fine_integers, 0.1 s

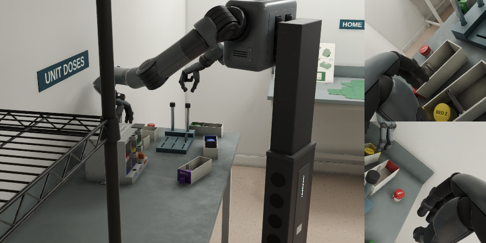R 474 -142 208, 7 5 -100, 90 42 8, 16, tips 17 30 123, 25 63 124, 6 63 124, -13 41 66. L 600 176 100, 0 0 -100, -17 98 0, 71, tips 17 -3 124, 28 -91 125, 6 -91 125, -13 -40 67. Base. Camera -805 1634 771, 57 -76 -31, -80 -60 0
47435,-14237,20768,16649,26227,1209,1612,1667,3049,12345,2498,6322,12439,560,6302,12432,-1314,4051,6636,59956,17553,10009,-2734,31283,-50,7114,1696,-296,12392,2758,-9068,12466,560,-9051,12473,-1310,-4024,6691,0,0,0

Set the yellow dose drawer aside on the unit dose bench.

48024,-14230,20466,16639,26215,1213,1627,1681,3081,12347,2536,6266,12441,560,6308,12430,-1331,4000,6571,59998,17542,7698,-3739,31095,-66,7121,1705,-276,12389,2752,-9000,12451,560,-9070,12474,-1312,-3951,6692,1,0,-3
